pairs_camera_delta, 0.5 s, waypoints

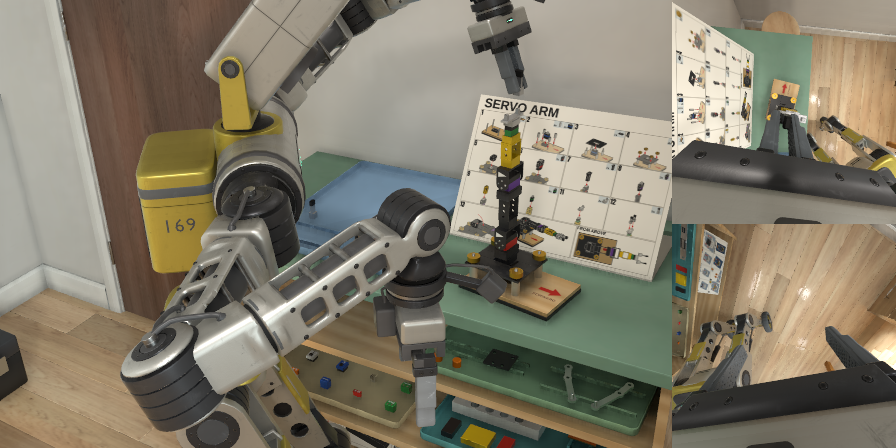R 93 183 991, 6 88 46, 9 46 -88, 110. L 308 -239 1457, 33 92 20, -67 38 -64, 13. Base. Camera 876, -6 -88 -46

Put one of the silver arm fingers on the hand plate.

R: position x=-1 y=+0 z=+0 | L: position x=+1 y=+4 z=+3 rotation rx=-0.1 ry=+0.0 rz=+0.0 grip=-13 | base forward=+0 left=+0 turn_left=+0.0
